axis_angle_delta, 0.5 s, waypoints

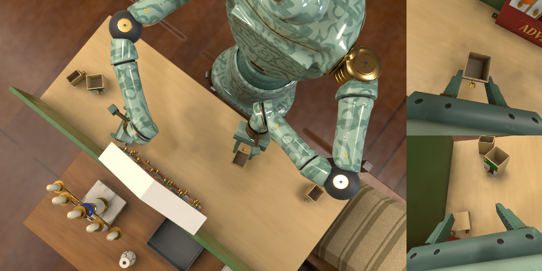R 613 -244 109, 14 -54 -83, -97 -24 -1, 90. L 436 148 87, 54 14 -83, 25 -97 0, 47. Base. Camera 569 84 1335, -8 -6 -100, -62 79 0

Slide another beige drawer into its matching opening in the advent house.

right position: 1.8 0.4 1.6; rotation: 0.09 0.05 0.99 19.8; gripper: 6.8
left position: 3.2 -4.3 5.3; rotation: -0.03 0.00 -1.00 2.9; gripper: 3.7
base: 0.0 0.0 0.0
